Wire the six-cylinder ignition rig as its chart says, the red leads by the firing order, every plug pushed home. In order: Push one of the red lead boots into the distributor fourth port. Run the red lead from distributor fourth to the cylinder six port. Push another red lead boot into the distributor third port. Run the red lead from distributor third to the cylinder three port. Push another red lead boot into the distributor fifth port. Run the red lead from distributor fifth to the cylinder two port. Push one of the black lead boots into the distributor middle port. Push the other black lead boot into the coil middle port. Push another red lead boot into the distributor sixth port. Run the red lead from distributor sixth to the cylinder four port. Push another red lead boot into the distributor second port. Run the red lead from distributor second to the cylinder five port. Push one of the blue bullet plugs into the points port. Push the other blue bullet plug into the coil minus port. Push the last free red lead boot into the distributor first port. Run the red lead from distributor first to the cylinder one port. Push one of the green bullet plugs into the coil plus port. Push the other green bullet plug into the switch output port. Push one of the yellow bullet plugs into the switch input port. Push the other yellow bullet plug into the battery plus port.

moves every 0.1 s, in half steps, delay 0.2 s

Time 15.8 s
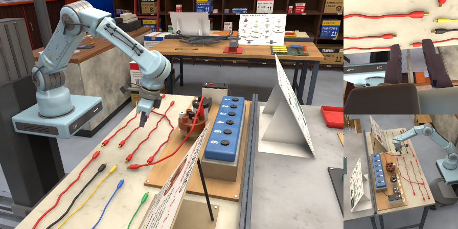C526 R470616465466594503491500400030e425536500

R479572458498476544500
R488568476497478535500
R493558489497484525500
R497542497497492514500
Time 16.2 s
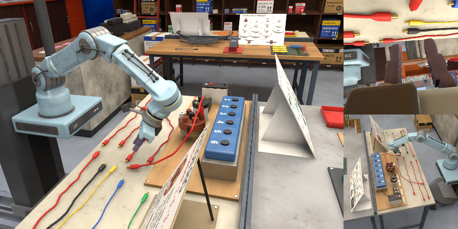C526 R464631453438578495509501400030e437555498

R501528498
R500512500
R500504500
hold
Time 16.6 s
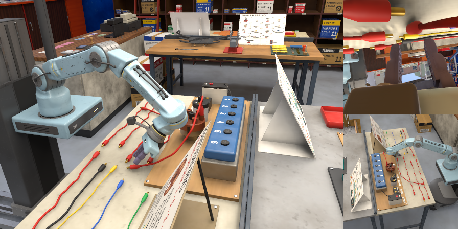C526 R464639453432572490515500401030e440562498

hold
R500498500499504497500
R498496499500512494500
R496494499502522490500
